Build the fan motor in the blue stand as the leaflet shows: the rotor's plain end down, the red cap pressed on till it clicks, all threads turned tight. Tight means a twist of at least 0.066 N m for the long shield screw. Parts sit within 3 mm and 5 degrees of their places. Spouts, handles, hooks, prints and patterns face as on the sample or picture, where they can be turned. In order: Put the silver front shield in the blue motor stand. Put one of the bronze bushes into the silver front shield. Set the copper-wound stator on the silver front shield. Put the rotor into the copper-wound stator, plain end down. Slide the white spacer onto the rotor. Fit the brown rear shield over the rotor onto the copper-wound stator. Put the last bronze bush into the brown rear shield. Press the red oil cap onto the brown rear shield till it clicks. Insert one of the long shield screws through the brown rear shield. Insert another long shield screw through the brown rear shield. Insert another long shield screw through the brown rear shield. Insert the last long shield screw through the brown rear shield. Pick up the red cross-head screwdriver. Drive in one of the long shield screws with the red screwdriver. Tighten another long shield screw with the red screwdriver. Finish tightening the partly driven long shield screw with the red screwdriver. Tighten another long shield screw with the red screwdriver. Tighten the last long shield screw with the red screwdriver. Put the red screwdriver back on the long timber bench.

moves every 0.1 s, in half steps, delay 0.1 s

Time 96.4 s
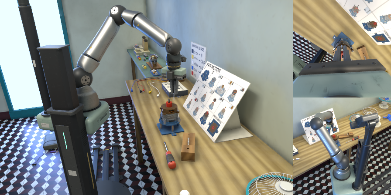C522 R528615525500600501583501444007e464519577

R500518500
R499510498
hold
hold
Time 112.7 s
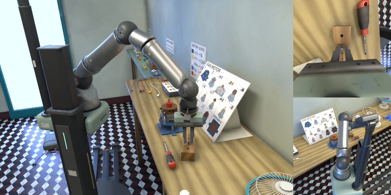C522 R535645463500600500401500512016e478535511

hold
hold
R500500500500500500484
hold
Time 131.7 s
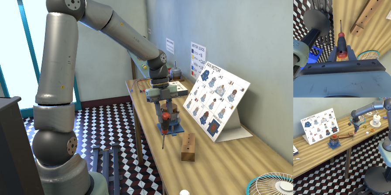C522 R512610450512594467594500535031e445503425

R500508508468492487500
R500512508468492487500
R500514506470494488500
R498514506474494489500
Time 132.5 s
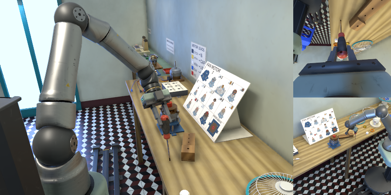C522 R511616452528574439591500542031e441513445

R500510500
hold
hold
hold
R494512513
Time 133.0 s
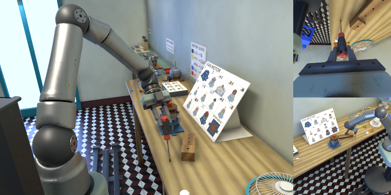C522 R511616452528574439591500542031e441514446

R486516529
R481520540
R478524542
R478526542
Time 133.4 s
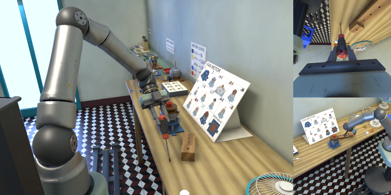C522 R509618459529573438591499542031e440517450

R478528542
R481530538
R481532538
R485528533
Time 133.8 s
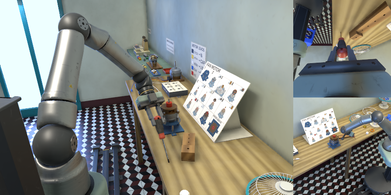C522 R504623467528573438591501542030e439523456

R489524524
R494516515
hold
hold
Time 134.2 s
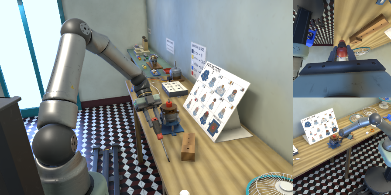C522 R502627472528573437591501542030e438525459

hold
R506490510510496503500
R509476521517492507500
R513458530520488510500
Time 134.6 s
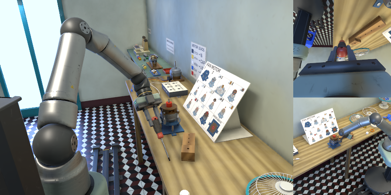C522 R503625474528577443590500544029e439522456

R516446540522484512500
R519440544525482515500
R519438546525482515500
R519438546524482517500
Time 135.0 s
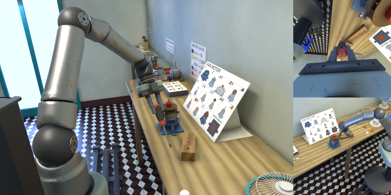C522 R507612483525589462583500556029e442514446

R516438548524482517500
R517436546524484519500
R515436545522484518500
R517438546522482518500
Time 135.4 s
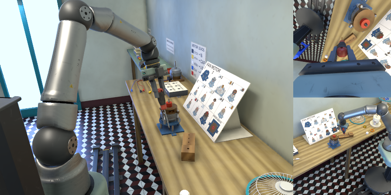C522 R510598494516597481575500566029e447511439

R515438545521482520500
R512442539518484519500
R510452534514486516500
R508466525511490511500
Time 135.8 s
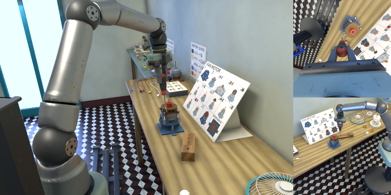C522 R513585503503600496566501575029e454511437

R506480516507488506500
R502490507503454503500
R499498504501414502500
R500500500500398500500
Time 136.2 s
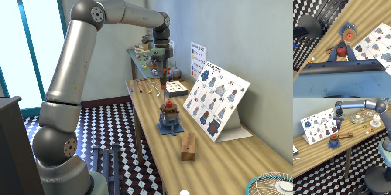C522 R514583505500600500535500594029e457511436

R498502499500396500500
R498500499500394500500
R500500500500394500500
R498500499500394500500
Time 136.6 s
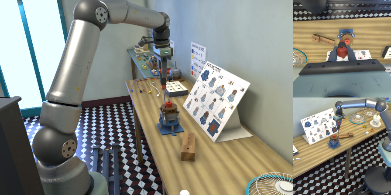C522 R514583505500600500457500590029e459511434

R498502499500394500500
R498502499500394500500
R499500498500394500500
R499500498500394500500
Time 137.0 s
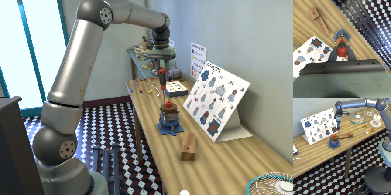C522 R513583505500600500405500531029e462511431

R501500498500394500500
R500500500500394500500
R500500500500394500500
R501502498500394500500e521502485
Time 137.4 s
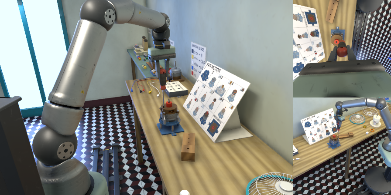C522 R513583505500600500412500453029e465511429

R501502498500394500500
R501500498500394500500
R500500500500394500500
R502500499502394501500
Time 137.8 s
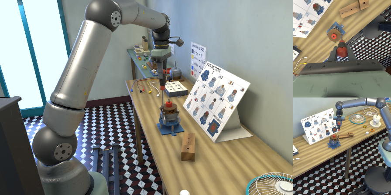C522 R513584504500600500473500404029e470512426

R502500499502396501500
R500500500500394500500
R500502500500400500500
R502506501500438500500
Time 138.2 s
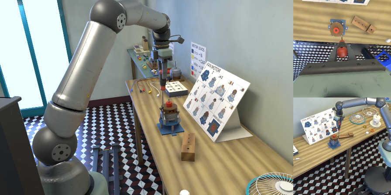C522 R514584504500600500550500413029e473513424

R500510500
R499508502
R500504500
hold
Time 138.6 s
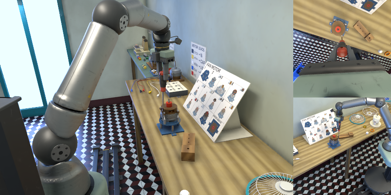C522 R514586504500600500557500418029e474513424

hold
hold
R502500499500524500500
R502500499500550500500
R501502498500560500500
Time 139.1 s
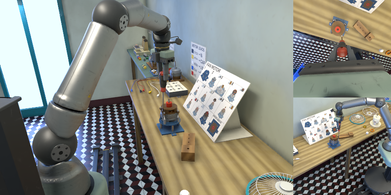C522 R514586504500600500546500411029e473513425

R501502498500560500500
R502502499500560500500
R502502499500560500500
R501502498500560500500
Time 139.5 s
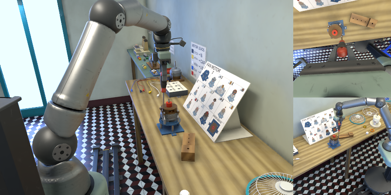C522 R514586504500600500501500400029e471512426

R501500498500560500500
R500500500500560500500
R500502500498560499500
R500502500498560499500
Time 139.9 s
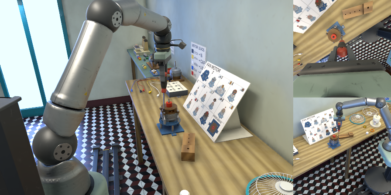C522 R514587504500600500457500410029e469512427

R498502499500556500500
R501506498500538500500
R501510498500516500500
R500508500
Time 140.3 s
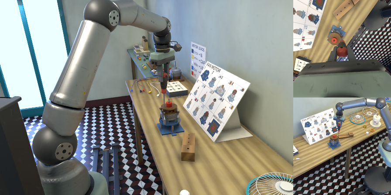C522 R514588503500600500429500430029e468511428

hold
hold
R500502500500538500500
R498502501500578500500
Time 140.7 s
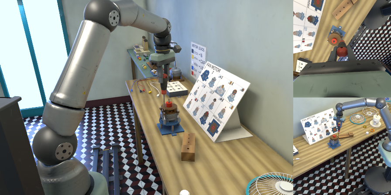C522 R514589503500600500421500439029e467511428

R496502501501590498500
R495502503501590498500
R497502503500592500500
R499502504500592500500
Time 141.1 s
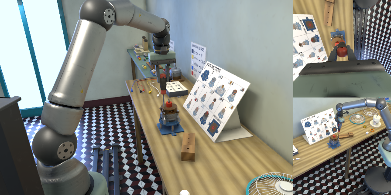C522 R513589503500600499400500504029e464511431

R497502503501590498500
R499502504501590498500
R501502504502592499500
R501502504502592499500
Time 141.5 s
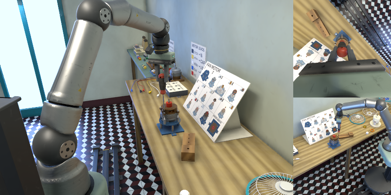C522 R513589504499600499426500567029e461511433

R501502504501590498500
R503502505501590498500
R503502503501592498500
R503502503501592496500
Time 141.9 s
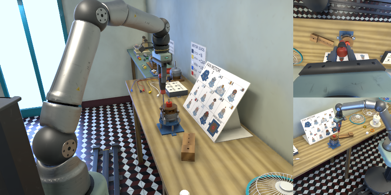C522 R513589505499600500486500599029e458512436

R503502503501590496500
R505502503499590498500
R506502502499592498500e494504509
R504502499499592498500
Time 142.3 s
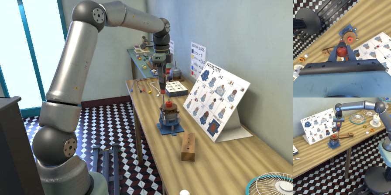C522 R513589506499600500553501585029e456513438

R505504497501592498500
R504504499499592498500
R504504499497590497500
R502504499497590497500
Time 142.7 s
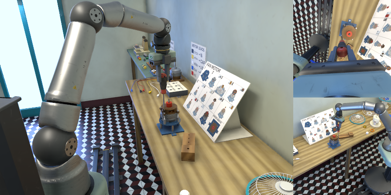C522 R514589505499600501595501532029e454513440

R503504497499592498500
R503502497498582499500
R501496498498536499500
R499492498498482499500
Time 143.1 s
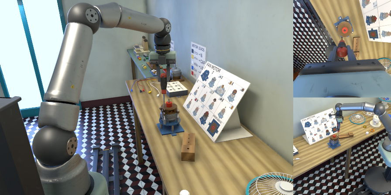C522 R514589505500600501598501480029e451514442

R499490498498434499500
R499496502498404499500
R499498504500394500500
R498498501502392501500
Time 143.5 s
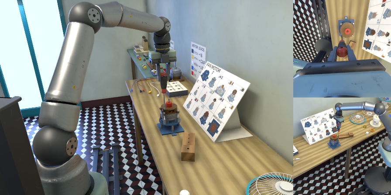C522 R514587505500600500591500542029e454513440

R498498499500390500500
R498498499500390500500
R498498499500390500500
R499498498500392500500
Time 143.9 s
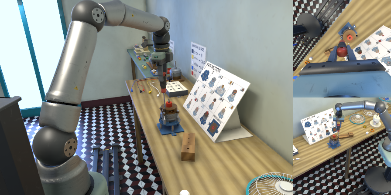C522 R514587505500600500529500596029e457512437

R497498497499392502500
R499500498499390502500
R501500498500390500500
R499498498500390500500
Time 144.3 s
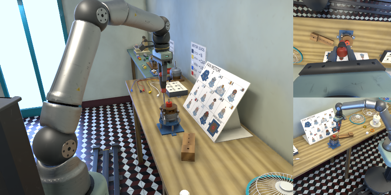C522 R513587505500600500449500586029e460511434

R499498498500390500500
R501498498500392500500
R501498498500390500500
R501498498500390500500
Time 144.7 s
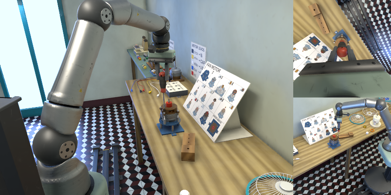C522 R513587504500600500402500520029e463511431

R502500499500390500500
R502500499500390500500
R502498499500392500500
R502498499500392500500
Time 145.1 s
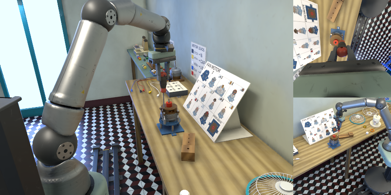C522 R514586504500600500419500441029e466511429

R502498501500390500500
R502498501502398501500
R502500501502436501500
R500500500500478500500
